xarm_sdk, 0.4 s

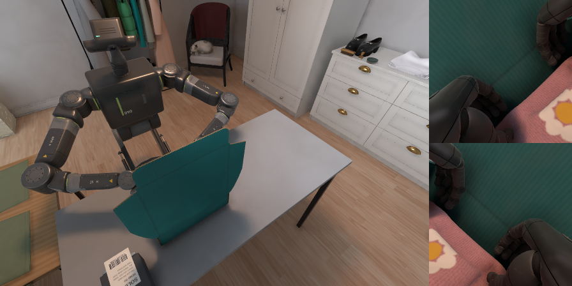R 637 -86 36, 41 16 -90, 86 26 44, 27, tips 15 25 125, 21 67 125, 4 67 125, -12 66 122, -28 69 110. L 638 58 35, 41 -16 -90, -86 26 -44, 26, tips 15 -26 125, 21 -67 126, 4 -67 125, -12 -67 122, -28 -69 109. Base. Camera 1006 -141 782, -59 39 -71, 56 83 -1
right.set_servo_cartesian([637.1, -86.1, 35.5, 153.8, -1.8, 108.0])
right.set_gripper_position(241)
right.move_thumb(14.9, 24.7, 124.6)
right.move_index(20.7, 66.9, 125.2)
right.move_middle(3.8, 66.9, 125.2)
right.move_ring(-12.2, 66.2, 121.6)
right.move_little(-28.1, 69.2, 109.6)
left.set_servo_cartesian([637.6, 58.0, 35.2, -154.0, -1.6, -107.7])
left.set_gripper_position(233)
left.move_thumb(14.9, -25.9, 124.5)
left.move_index(20.8, -67.5, 125.5)
left.move_middle(4.0, -66.9, 125.2)
left.move_ring(-12.2, -66.6, 121.6)
left.move_little(-27.8, -68.9, 108.7)
base.move(0.0, 0.0, 0.0)

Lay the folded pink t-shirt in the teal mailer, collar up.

right.set_servo_cartesian([637.1, -85.8, 43.0, 153.9, -1.8, 108.0])
right.set_gripper_position(244)
right.move_thumb(14.9, 24.7, 124.8)
right.move_index(20.6, 67.4, 125.6)
right.move_middle(3.7, 67.0, 125.3)
right.move_ring(-12.3, 67.6, 122.0)
right.move_little(-28.5, 69.0, 109.1)
left.set_servo_cartesian([637.7, 58.3, 42.9, -154.1, -1.6, -107.7])
left.set_gripper_position(243)
left.move_thumb(15.0, -23.6, 124.9)
left.move_index(20.9, -67.5, 125.2)
left.move_middle(3.7, -67.2, 125.3)
left.move_ring(-13.2, -68.6, 121.6)
left.move_little(-27.7, -68.4, 109.0)
base.move(-0.1, 0.2, 0.0)
